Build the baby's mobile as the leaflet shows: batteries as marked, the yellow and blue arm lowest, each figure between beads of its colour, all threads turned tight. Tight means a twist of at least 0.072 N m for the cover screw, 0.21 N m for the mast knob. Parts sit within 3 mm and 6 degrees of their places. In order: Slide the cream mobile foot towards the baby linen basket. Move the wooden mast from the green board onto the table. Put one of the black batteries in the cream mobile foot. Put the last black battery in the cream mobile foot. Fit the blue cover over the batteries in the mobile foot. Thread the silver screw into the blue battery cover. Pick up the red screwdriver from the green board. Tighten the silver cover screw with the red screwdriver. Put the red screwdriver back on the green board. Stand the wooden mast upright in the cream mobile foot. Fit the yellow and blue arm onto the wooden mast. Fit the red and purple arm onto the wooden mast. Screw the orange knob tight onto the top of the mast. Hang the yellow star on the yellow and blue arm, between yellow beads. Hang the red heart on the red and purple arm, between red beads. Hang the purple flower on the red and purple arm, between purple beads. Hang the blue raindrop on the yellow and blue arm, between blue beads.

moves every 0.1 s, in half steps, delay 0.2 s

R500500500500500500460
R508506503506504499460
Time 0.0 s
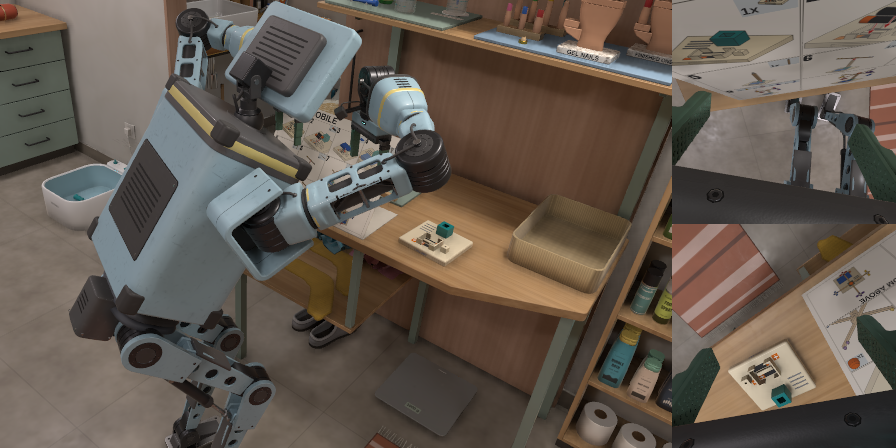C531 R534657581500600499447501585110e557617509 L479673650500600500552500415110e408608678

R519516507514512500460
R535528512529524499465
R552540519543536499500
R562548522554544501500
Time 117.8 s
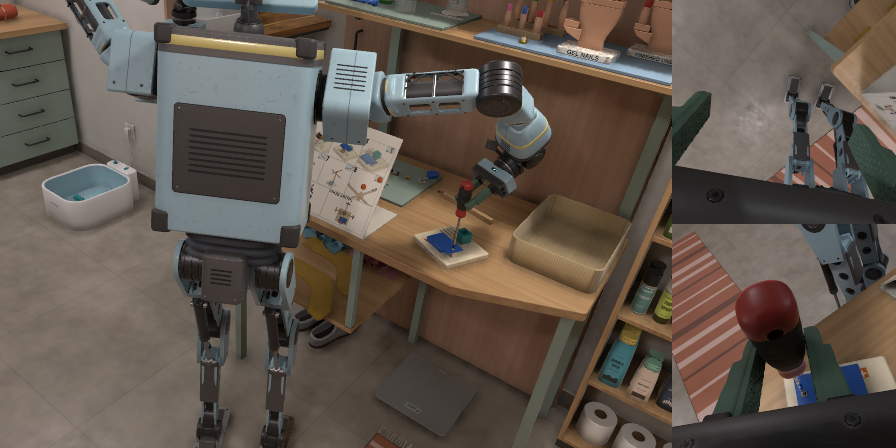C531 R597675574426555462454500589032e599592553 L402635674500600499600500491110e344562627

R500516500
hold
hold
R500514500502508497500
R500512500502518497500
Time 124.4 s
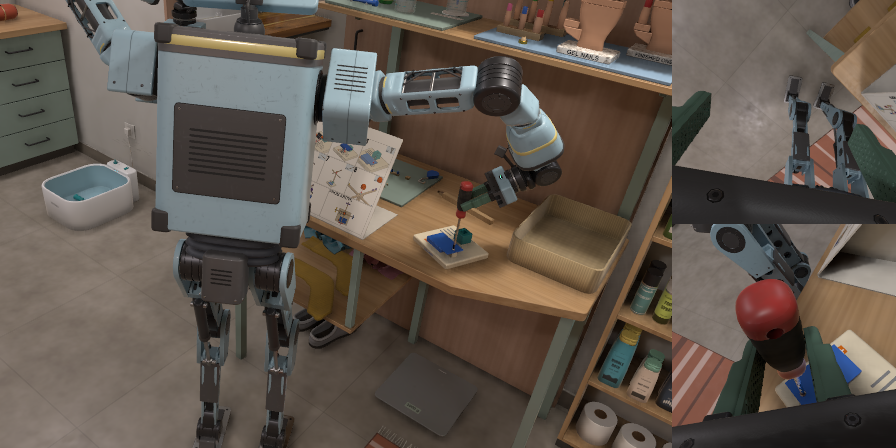C531 R597676575417555509510499600032e596589547 L402635674500600499600500491110e344562627

R502508504498552499500
R502508504498552499500
R503508502497552498500
R503508502497552498500
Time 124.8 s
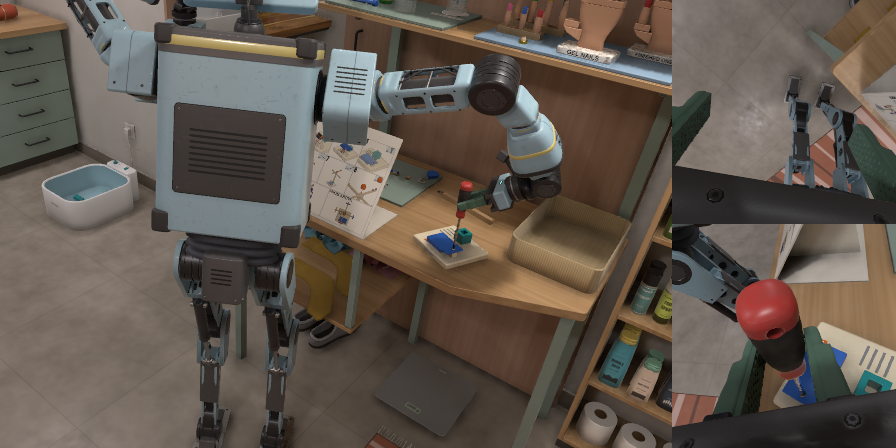C531 R597675576426554539545499589032e591586540 L402635674500600499600500491110e344562627

R503508502498550499500
R502508501498542499500
R503508499498530499500
R503508499497518501500
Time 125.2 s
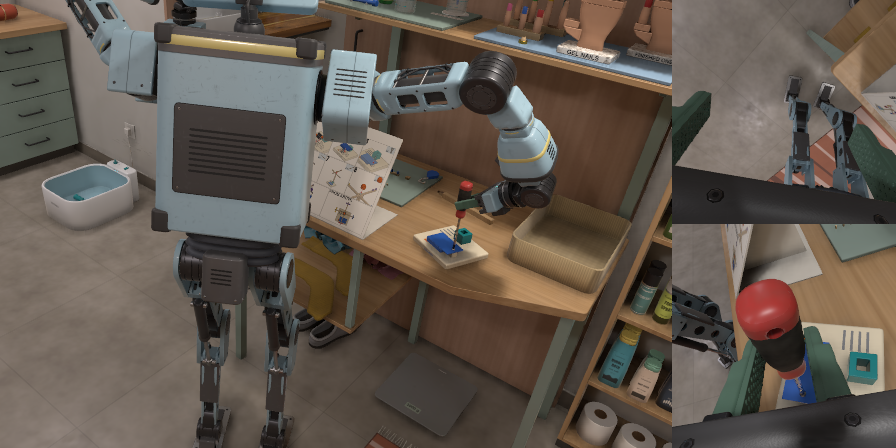C531 R597675576440555559570499572032e587583534 L402635674500600499600500491110e344562627

R502508501496508500500
hold
hold
R501508498498500499500
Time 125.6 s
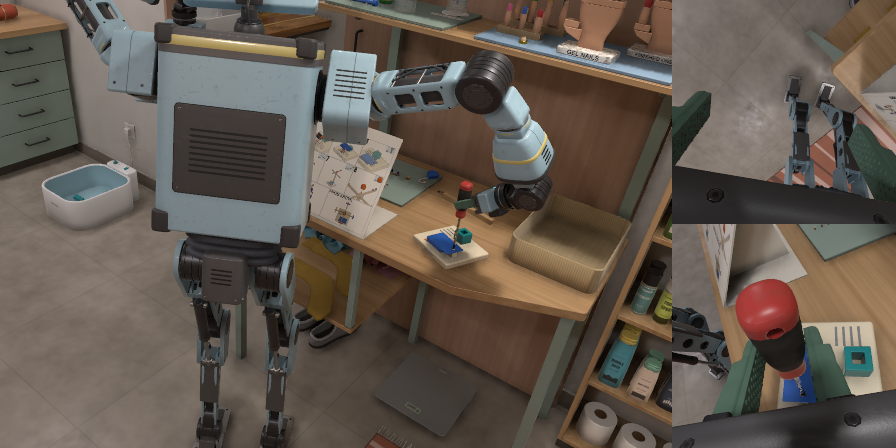C531 R597675576446555564576499565032e584582531 L402635674500600499600500491110e344562627

R501508498497498501500
R501508498497492501500
R500508500497488498500
R500508500497488498500
R500508500498492499500
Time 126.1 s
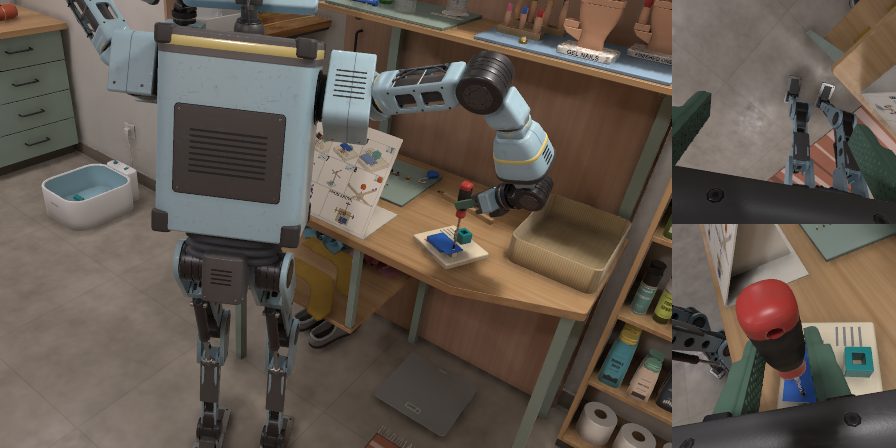C531 R597675576443554562573499568032e585583532 L402635674500600499600500491110e344562627

R501508498498496499500
hold
hold
R500506500
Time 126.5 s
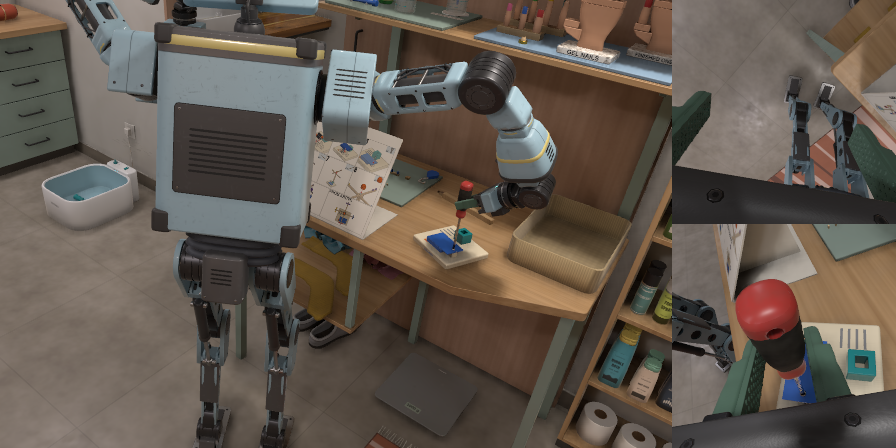C531 R597675576440555559570500571032e586583533 L402635674500600499600500491110e344562627

R500502500
R500494500498502499500
R500482500
R500470504498506499500
R498464515496510502500
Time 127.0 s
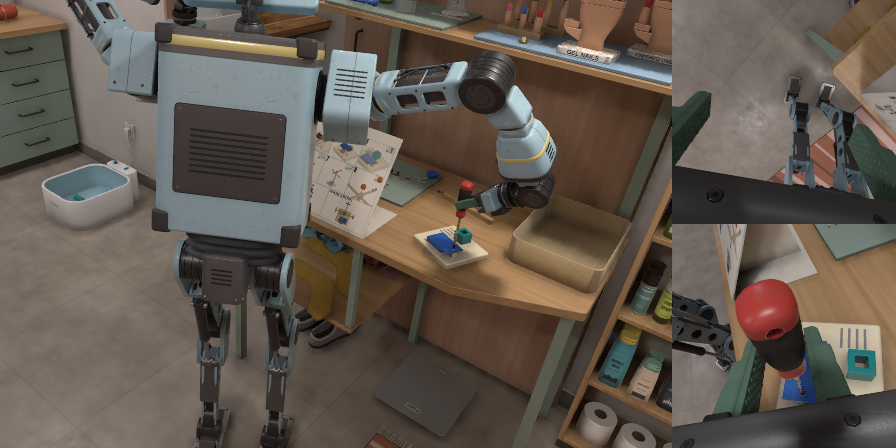C531 R598675576441555559571500571032e585581533 L402635674500600499600500491110e344562627

R496470540492524509500
R494480570489540514500e487466513
R493492597482554517500e491466522
R494504612478562519500e496470526
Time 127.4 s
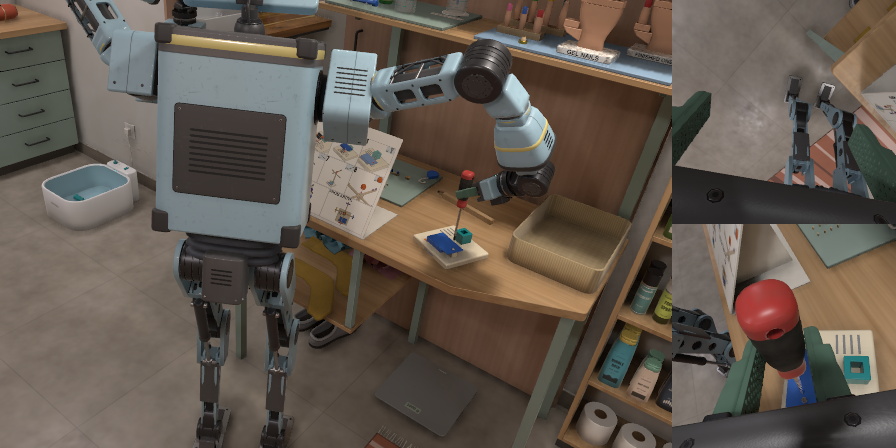C531 R597668583447556564579506561032e582575534 L402635674500600500600500491110e344562627

R494514614478564524500
R493520609477564528500
R493524602477566533500
R492526592477566537500
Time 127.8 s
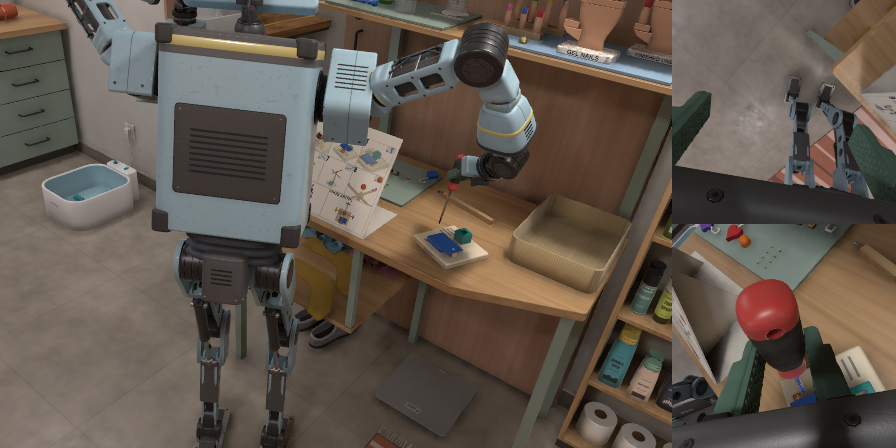C531 R596669603466560572594524524032e582571538 L402635674500600500600500491110e344562627

R490528584476564539500
R488532580474562538500
R485540585472558534500
R479546590468554532500
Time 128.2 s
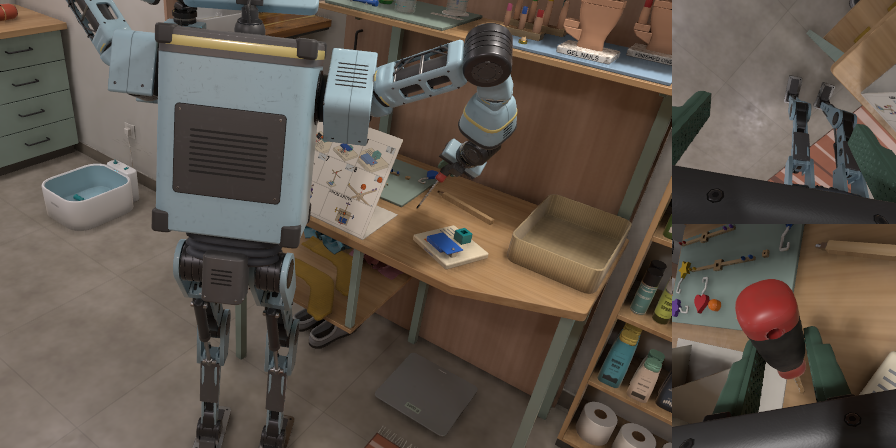C531 R593676625485568571580551468032e589574547 L402635674500600500600500491110e344562627

R472550593467548529500e553572562
R468550593469546527500e552594564
R465546589471548531500e546606566
R465542582472552537500
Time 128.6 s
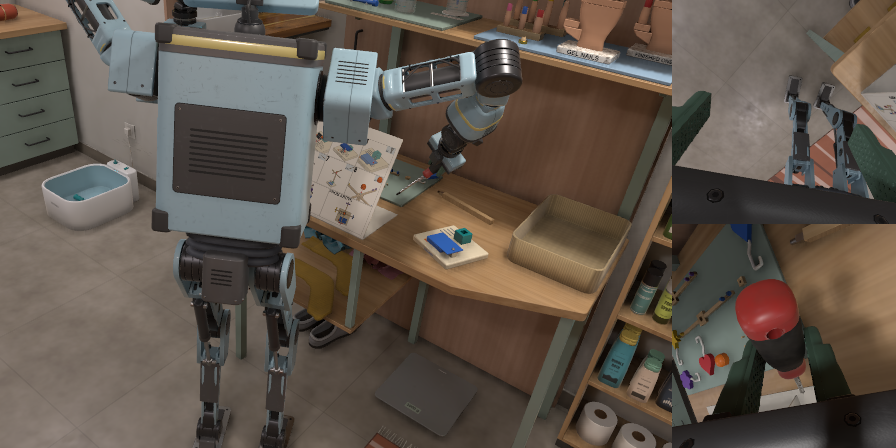C531 R588686644492582557547553430032e600590560 L402635674500600499600500491110e344562627

R463538574472554541500
R462536568473556547500
R461532565474556550500
R460532564475552548500
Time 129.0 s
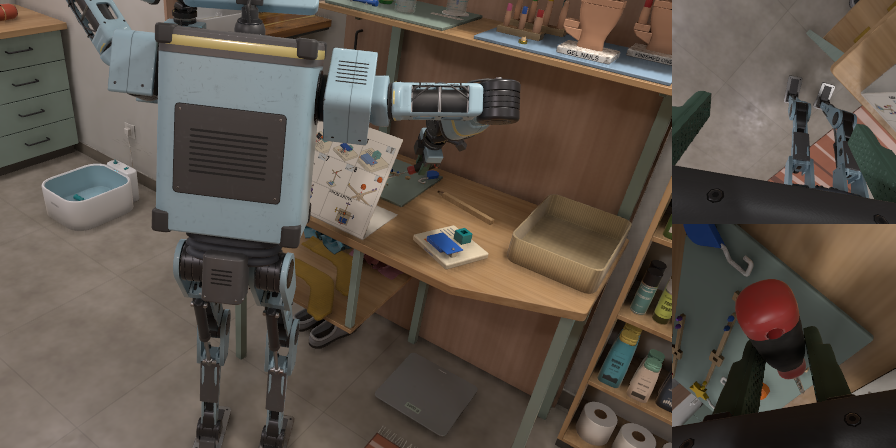C531 R580695662486590542501542409032e605613574 L402635674500600499600500491110e344562627

R457534565473548547500
R458534563474544545500
R465526551480532535500
R477516533488520523500
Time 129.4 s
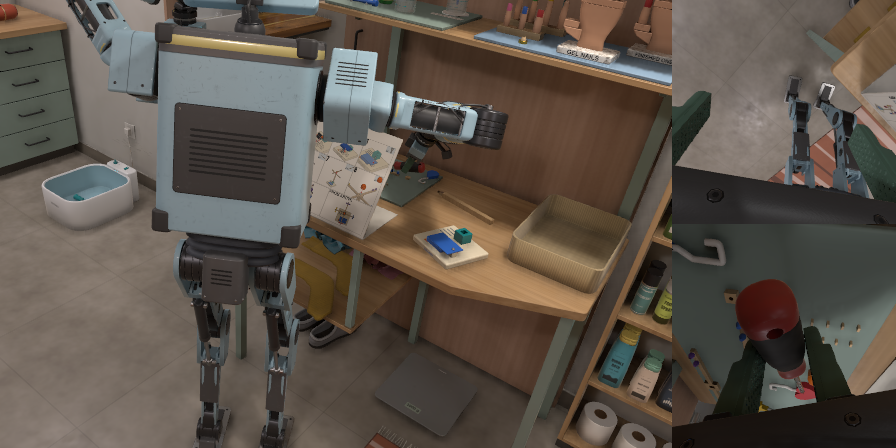C531 R572701674470590532459519411032e604629584 L402635674500600500600500491110e344562627

R490508515494510513500
hold
R500500500
R500500500501500498500
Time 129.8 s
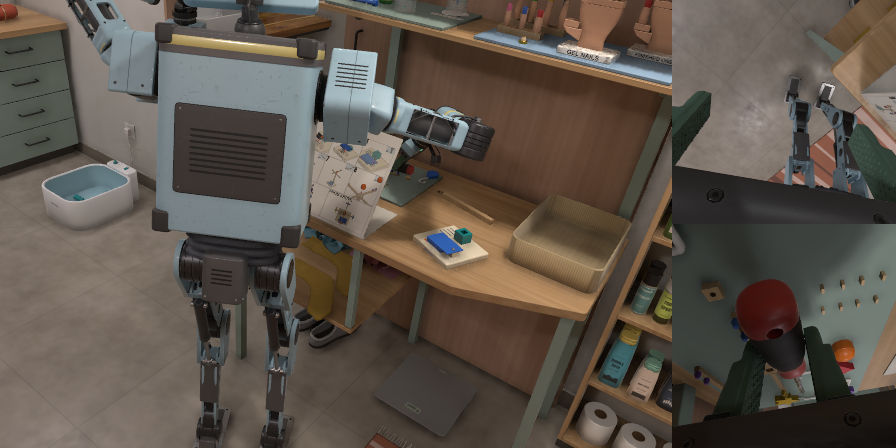C531 R567705682457586529443499418032e600639593 L402635674500600500600500491110e344562627

hold
hold
R500510500
R499522502
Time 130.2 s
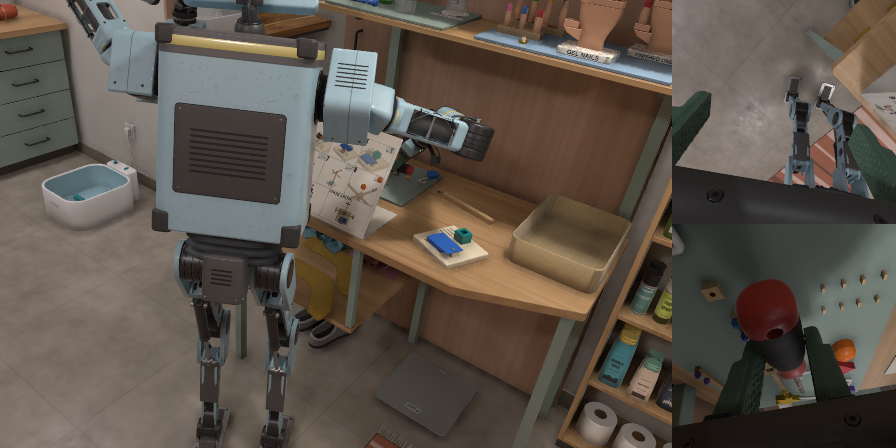C531 R567705682458586529442499418032e600639592 L402635674500600499600500491110e344562627

R497534501500502500500
R496540500
R496536500
R499528502
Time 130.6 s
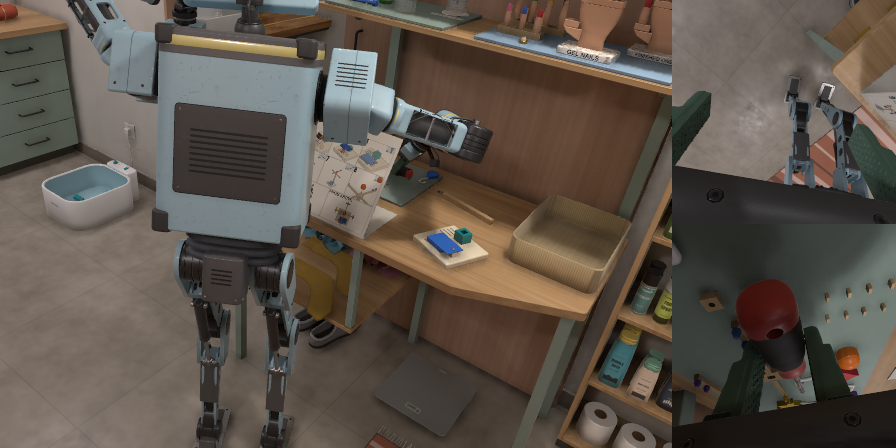C531 R566711683458586529442499419032e599642593 L402635674500600499600500491110e344562627

R500518500
R500512500e500498504
R500504500
R500502500500500500513
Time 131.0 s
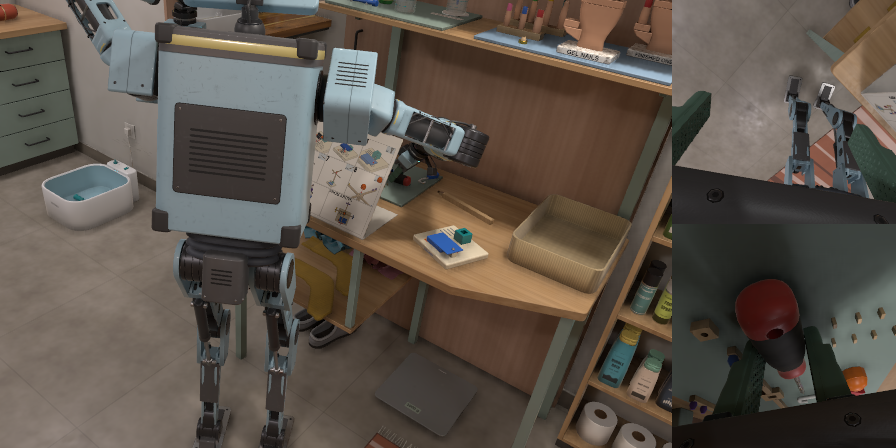C531 R566716683458586529442499419032e598644594 L402635674500600499600500491110e344562627

hold
hold
hold
hold
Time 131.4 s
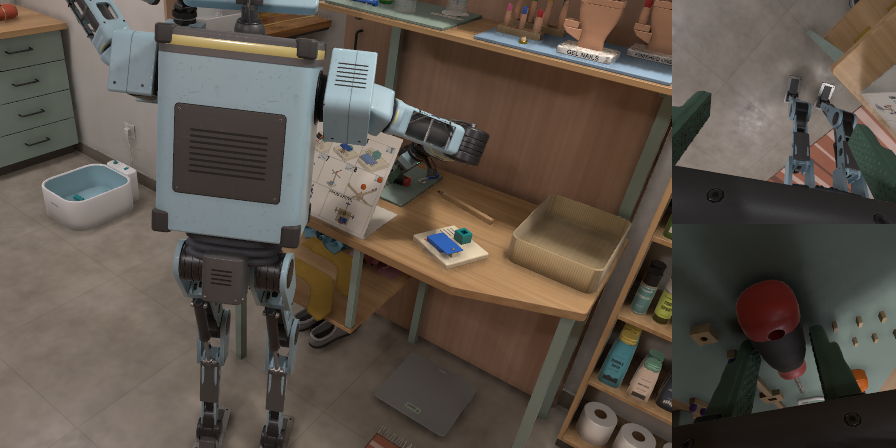C531 R566716683458586529442499419045e598643595 L402635674500600499600500491110e344562627

R500500500
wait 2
R500492500
R500480500
R500462500
R503448499499504502500
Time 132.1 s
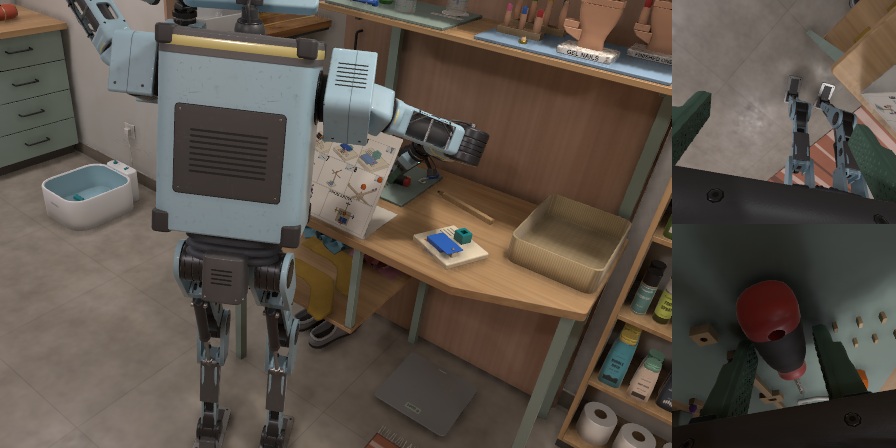C531 R566715683458586529442499419045e599642594 L402635674500600499600500491110e344562627

R510442492497516505500
R519446481494530510484
R532458468488546519500
R544470459485560524500
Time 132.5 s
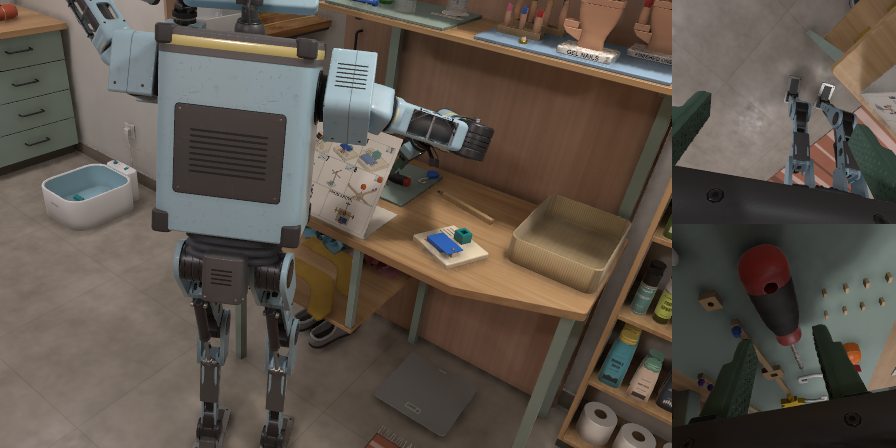C531 R567704681459586531435497424045e602635590 L402635674500600499600500491110e344562627

R552480455485570524500
R553484453485572524500
R556488452485572524500
R559492452483572523500
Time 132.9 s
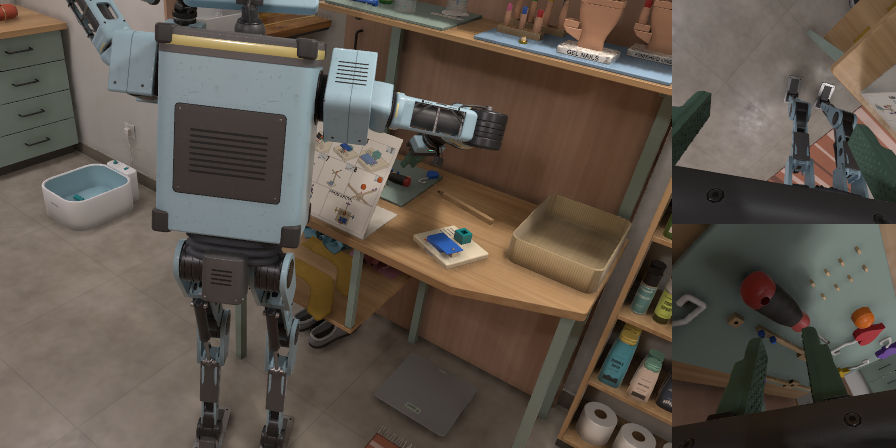C531 R576699674461583539413480455029e605625581 L402635674500600499600500491110e344562627

R559494455482574522500
R559496455480574521500
R557498458478572519500
R559500459475572517500
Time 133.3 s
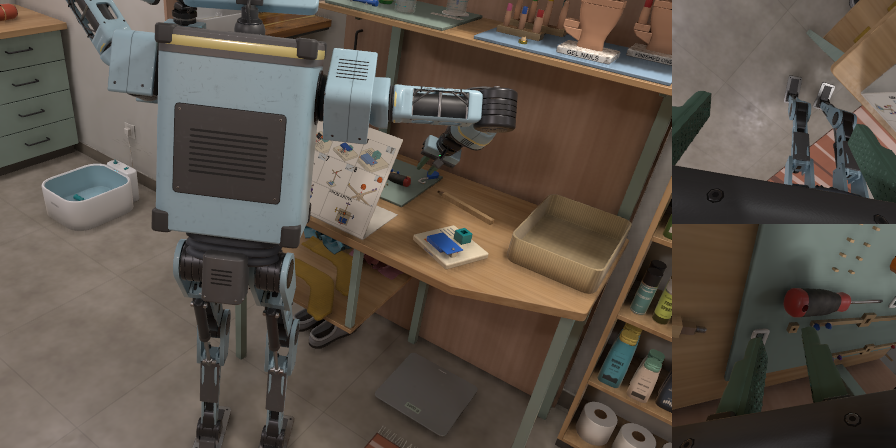C531 R590697662473583548410460517029e605606571 L402635674500600499600500491110e344562627

R558502463474572515500e495468497
R558502463473574513500e496474500
R557502465473574513500e496478507
R555504466473574513500
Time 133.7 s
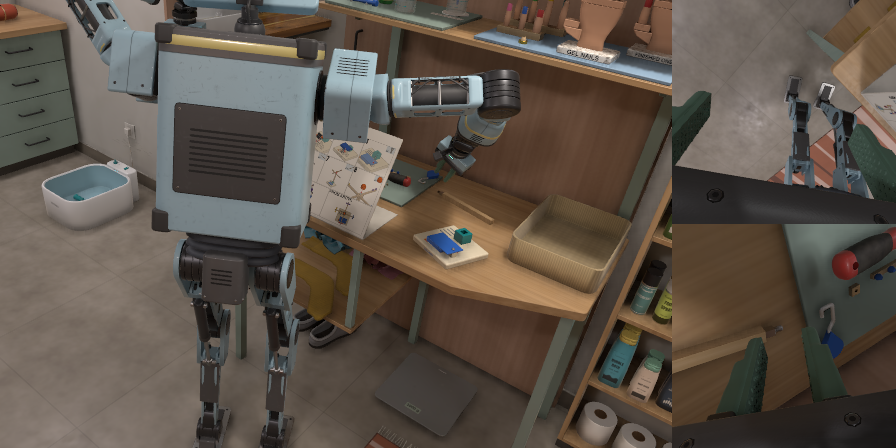C531 R602697654487589543439459567029e604599570 L402635674500600499600500491110e344562627

R554506467474574512500
R554506470475574510500
R551510471474574507500
R549510472473574505500
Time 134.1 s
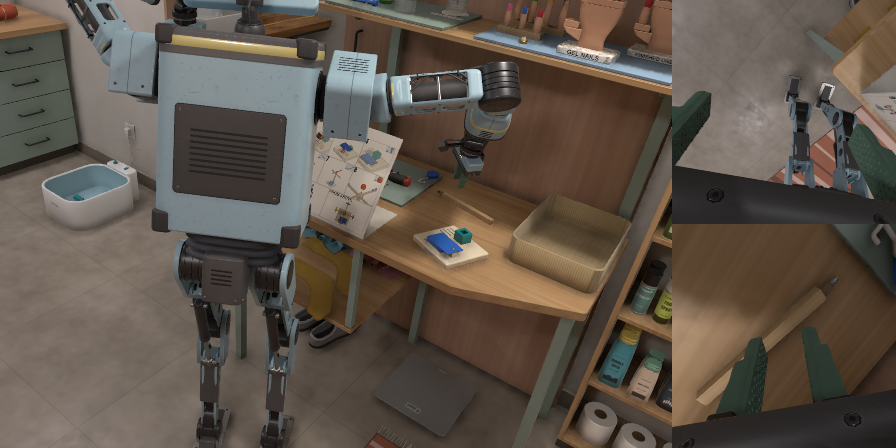C531 R614698647498596527488472595029e603597573 L402635674500600500600500491110e344562627

R548508473474576500500
R544506476473574497500
R538504477473570490500
R532504480475564487500
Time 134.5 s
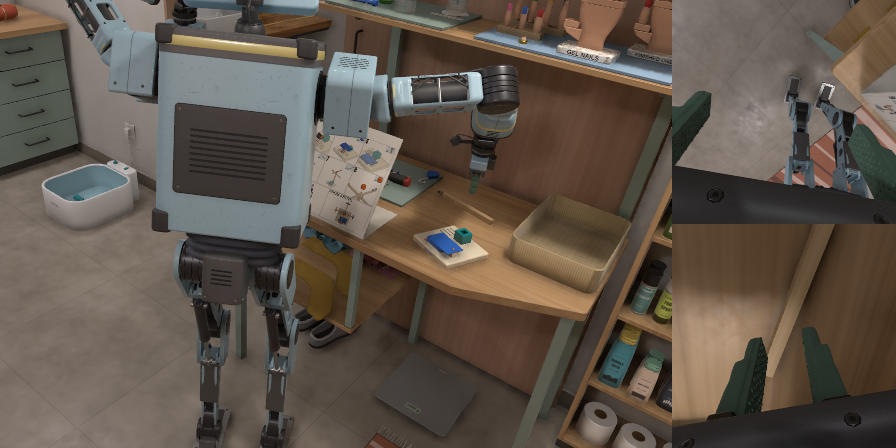C531 R624700641504599509536490593029e604600576 L402635674500600500600500491110e344562627

R522502483481548486500
R515500488486532489500
R506498494493516493500
hold
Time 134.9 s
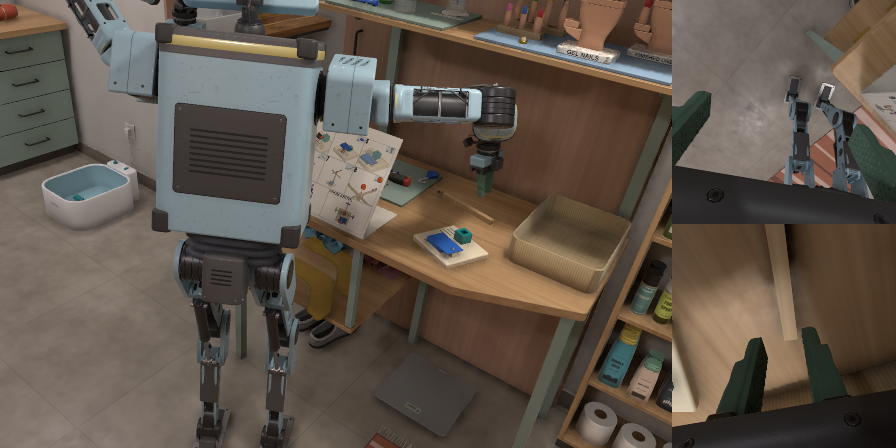C531 R631700637512598486575500567029e605615577 L402635674500600499600500491110e344562627

hold
hold
R502512501493500496500
R502526501486500489500
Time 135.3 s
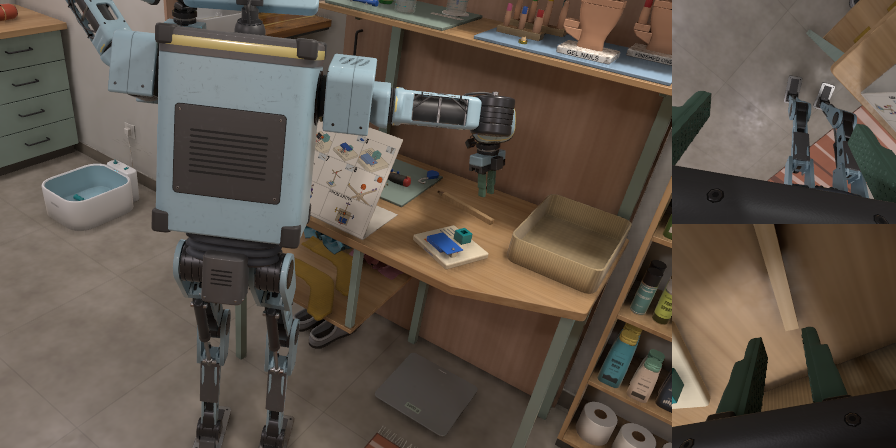C531 R631700636514598484578500563029e605616577 L402635674500600500600500491110e344562627

R500546500476500482500
R501554503470498476500
R497556505473498479500
R500548504482498484500
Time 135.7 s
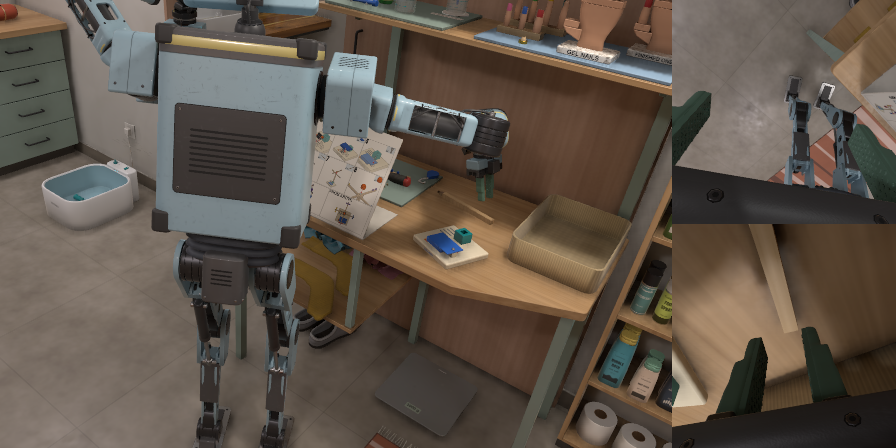C531 R632705636521594474578500563029e604632578 L402635674500600500600500491110e344562627

R500542500
R501536498498500496500
R500526500
R499516502
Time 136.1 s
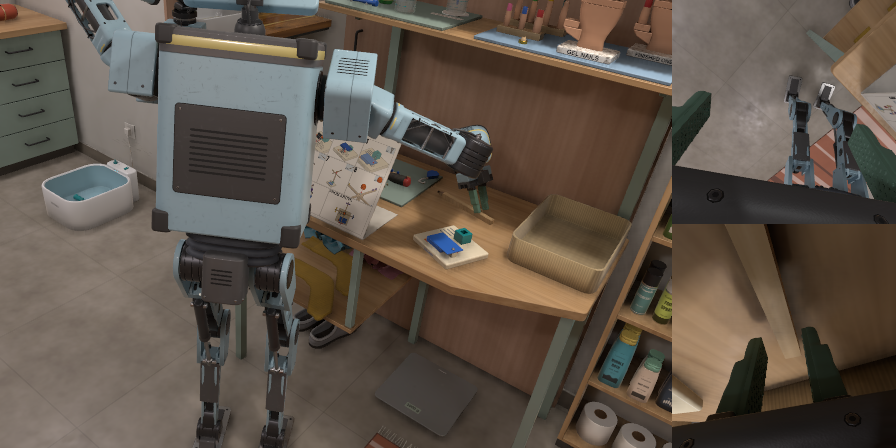C531 R632717637532587462577500564029e598648586 L402635674500600500600500491110e344562627

R500508500
hold
hold
R500500500500500500471
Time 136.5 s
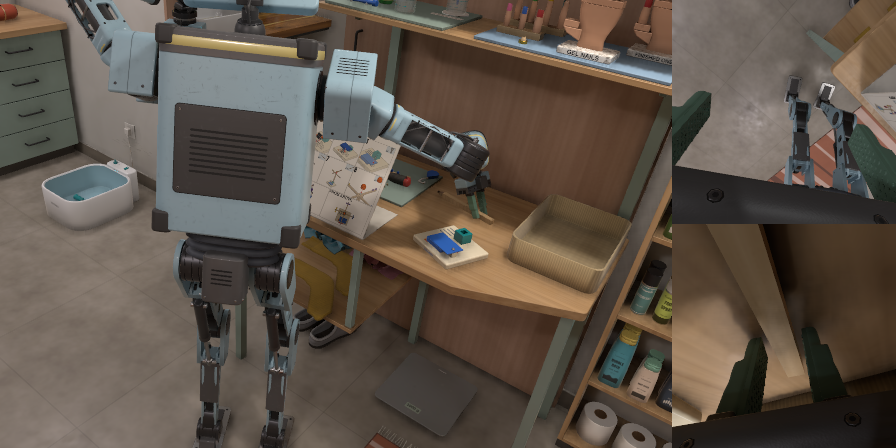C531 R632720637532587462577500564029e597649587 L402635674500600499600500491110e344562627

hold
R500500500
hold
hold
R500494500
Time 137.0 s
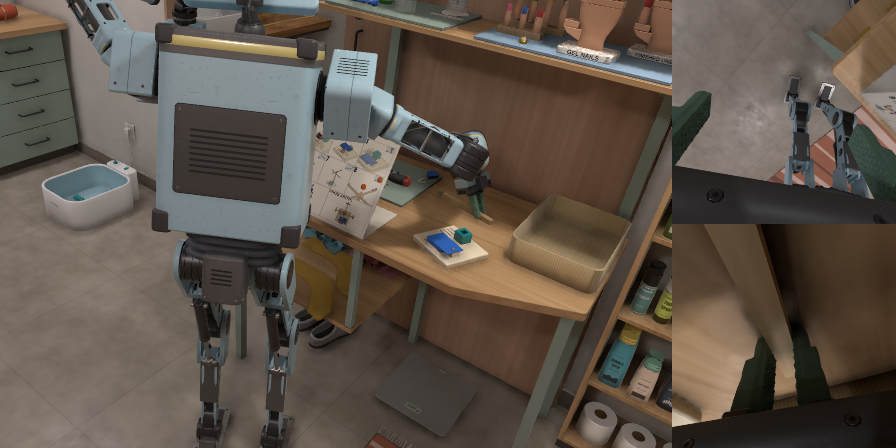C531 R632720637532587462577500564015e598649587 L402635674500600499600500491110e344562627

R500484500
R500468500
R497454501502502504500
R491450499507512511500
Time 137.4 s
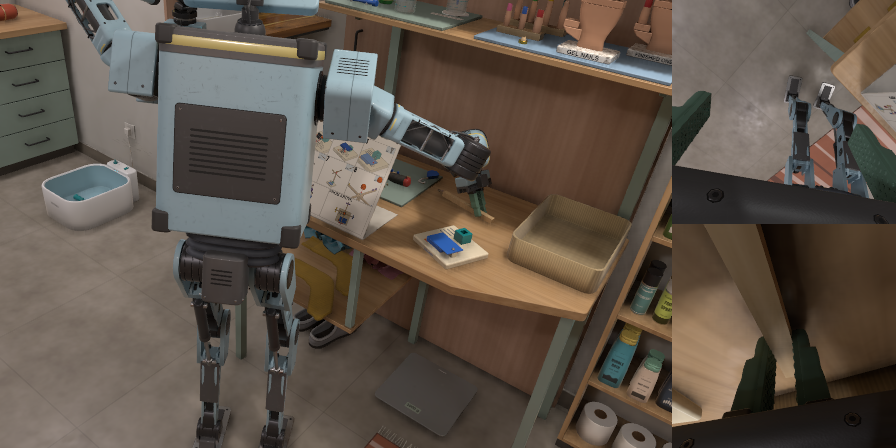C531 R632716637532587462577500564015e598647586 L402635674500600499600500491110e344562627

R483454497512520522500e515458484
R473466490520526536500
R468474487527528548500
R473484483526518545500e518434464
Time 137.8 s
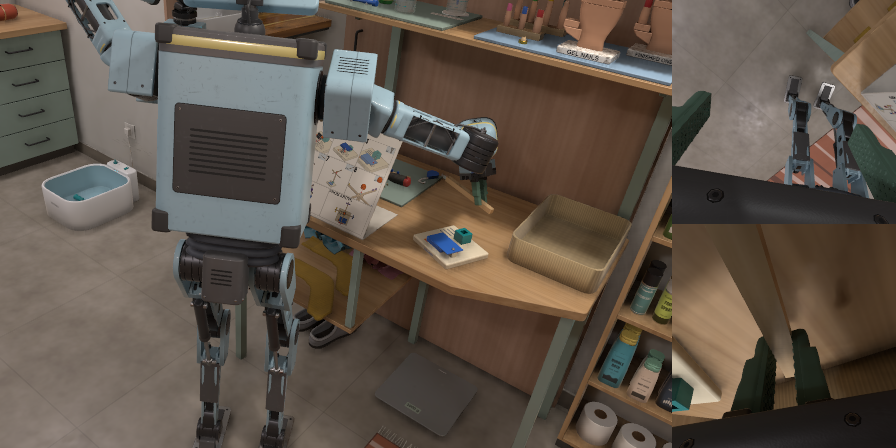C531 R629708637518592465583505556015e601641583 L402635674500600500600500491110e344562627

R480484483523508535500e519408477
R483486482520504532500e513388494
R482488484520504532500e505388510
R488482481525504528500e499392513 Le503496499
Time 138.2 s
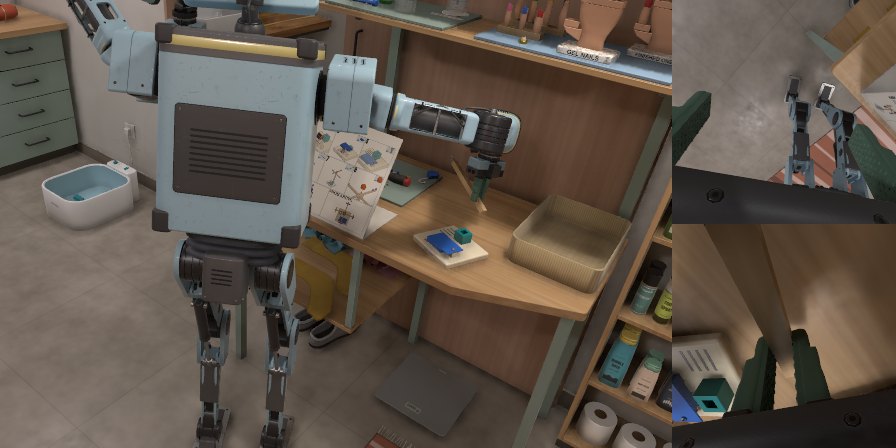C531 R624704633486597481585522549015e605626576 L402635674500600499600500491110e344562627

R491488469526502523500e492414502
R495486464527502521500e492438490
R493486462527502521500e494462480
R492486467525502516500
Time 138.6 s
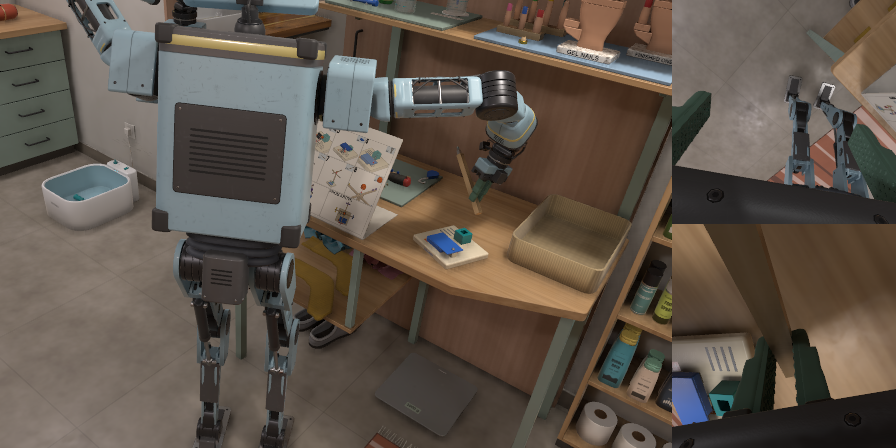C531 R621701626465594501580530552015e604601577 L402635674500600499600500491110e344562627

R492492471521502511500
R496490476519504507500
R496492476517504506500
R497492475518504505500e496496462
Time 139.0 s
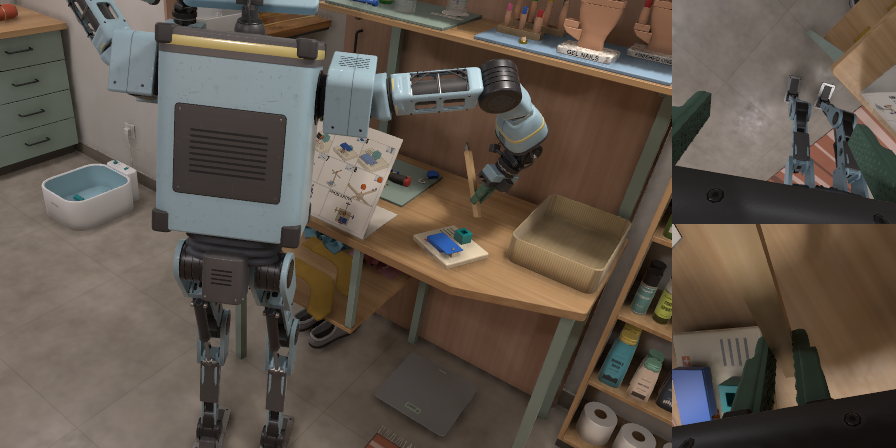C531 R620699620457589516579528555015e603597573 L402635674500600499600500491110e344562627

R497492475518504505500e495508445
R497490475520504506500e493514439
R495492473519502507500e492518438
R494492472520504506500e489520434
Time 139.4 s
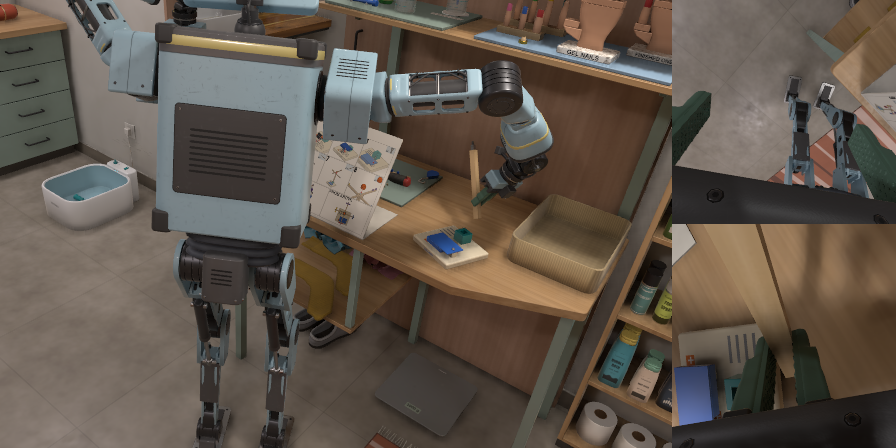C531 R619697614455584531580522556015e602596562 L402635674500600499600500491110e344562627

R492494471521506504500e484520431
R491494469522506502500e480522431
R491492469522506502500e477526431
R493492470521506504500e475528435
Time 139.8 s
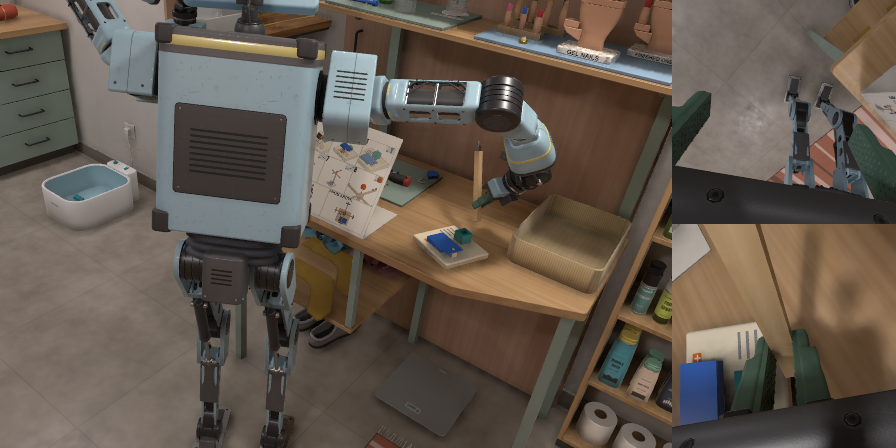C531 R617695608454576546581516556015e599601547 L402635674500600499600500491110e344562627

R491492466524508503500e472532433
R483494452533510504500e454546415
R475498435539512506500e437564401
R473504441533512507500e437566416
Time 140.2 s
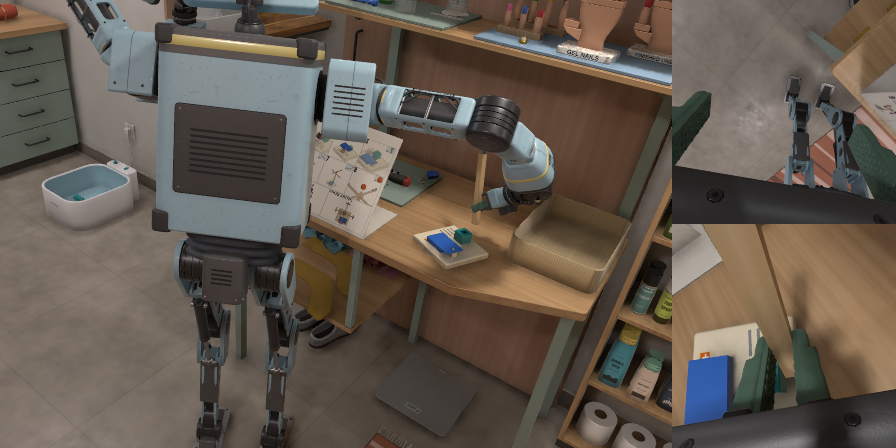C531 R616693602455567559584508554015e594605536 L402635674500600499600500491110e344562627

R477506457523508505500e449556442
R488504478511504502500e471532470
R497502493
hold
